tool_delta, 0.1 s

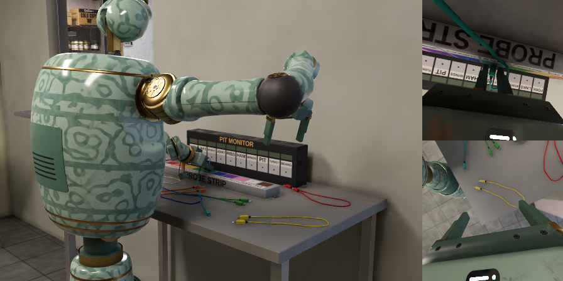R 203 229 1303, -16 96 25, 84 0 54, 110. L -13 440 1847, 59 51 62, -72 0 69, 20. Base. Camera 1311, 0 18 98, 100 0 0

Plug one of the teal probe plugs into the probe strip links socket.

R500500500 L500500499500501500503 B500500500
